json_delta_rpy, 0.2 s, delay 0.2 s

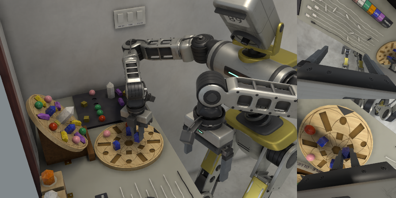R 369 -234 865, -1 -1 -100, -41 91 0, 20. L 470 210 1130, 0 0 -100, 0 -100 0, 110. Base. Camera 931 624 1728, -49 -67 -56, -80 60 -3

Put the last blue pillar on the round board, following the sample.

{"right": {"position": {"x": 0.4, "y": 0.7, "z": -1.3}, "grip": 0.00}}
